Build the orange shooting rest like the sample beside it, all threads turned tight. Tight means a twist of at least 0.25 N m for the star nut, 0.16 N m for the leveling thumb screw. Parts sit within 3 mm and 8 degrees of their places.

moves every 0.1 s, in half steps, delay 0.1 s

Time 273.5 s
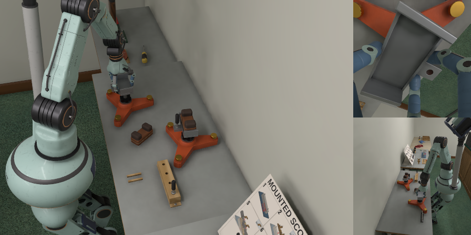C541 R437772610504600498404503472056t500448646i524517645m480517643e420645555

R500510498
R500508498
R500508500
R500508500
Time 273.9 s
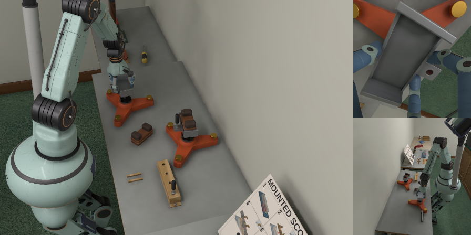C541 R437774610504600498404503472056t500448646i524517645m480517643e420646556

R500508498
R500508498
hold
hold
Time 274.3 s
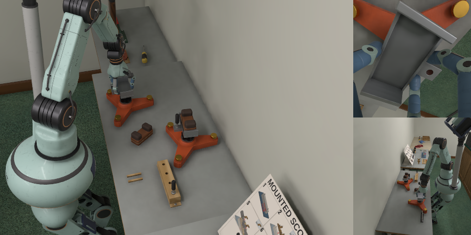C541 R437776610504600498404503472056t500448646i524517645m480517643e421647557

hold
R500500500t500527495i498486497m504485497
Rt500509499i499496499m501496499
Rt500499500i501500500m499500500
Rt500497500i503501500m497501500
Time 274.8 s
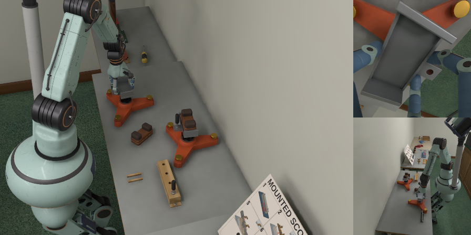C541 R437776610504600498404503472057t500447646i523518645m480518644e421647557

Rt500495500i505502500m495501500
Rt500485500i527512501m472512502
Ri527512501m466515501
Rt500495500i519508501m476509501
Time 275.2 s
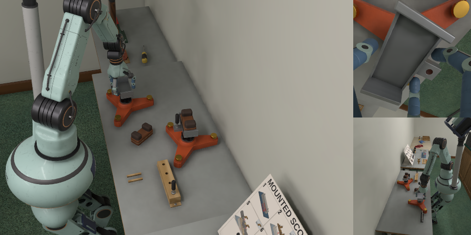C541 R437776610504600498404503472085t500436647i538524646m465524646e421647557

Rt500505500m491502500
Rt500509500
Rt500508500
hold
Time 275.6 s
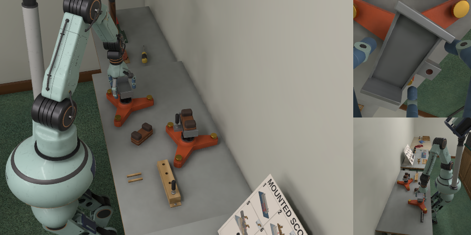C541 R437776610504600498404503472102t500439647i550529646m449530646e421647557

Rt500502500
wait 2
R500486498t500504500i496497500m505497500
R500470498
R500450500i496497500
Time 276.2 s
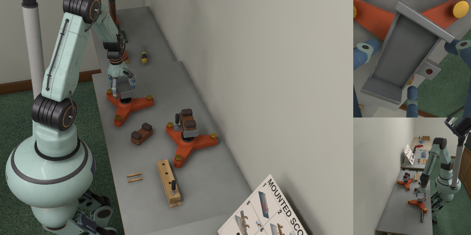C541 R437775610504600498404503472099t500443647i549529646m450529646e420646556

R500436500502500502500t500502500i497498500m503498500
R500430500t500502500
R502430498500502502500t500502500
R505440495500506502500t500501500i496498500m504498500
